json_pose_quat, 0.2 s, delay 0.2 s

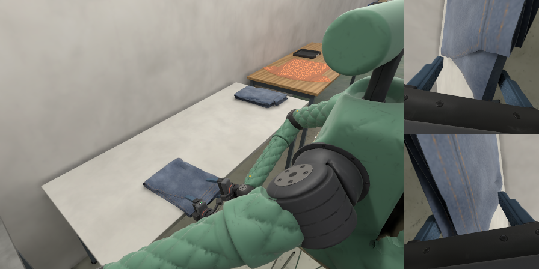R 602 -65 22, 93 13 -35, 35 0 94, 85. L 602 86 22, 93 -15 -34, -35 0 -94, 90. Base. Camera 14 599 955, 57 -60 -56, -74 -67 -5
{"right": {"position": [0.602, -0.065, 0.022], "rotation": [0.365, 0.552, 0.607, 0.441], "gripper": 0.085}, "left": {"position": [0.602, 0.086, 0.022], "rotation": [0.361, -0.549, 0.608, -0.446], "gripper": 0.090}, "base": [0.000, 0.000, 0.000]}

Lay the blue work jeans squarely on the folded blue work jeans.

{"right": {"position": [0.599, -0.065, 0.024], "rotation": [0.365, 0.552, 0.605, 0.444], "gripper": 0.078}, "left": {"position": [0.600, 0.086, 0.023], "rotation": [0.361, -0.549, 0.608, -0.445], "gripper": 0.080}}
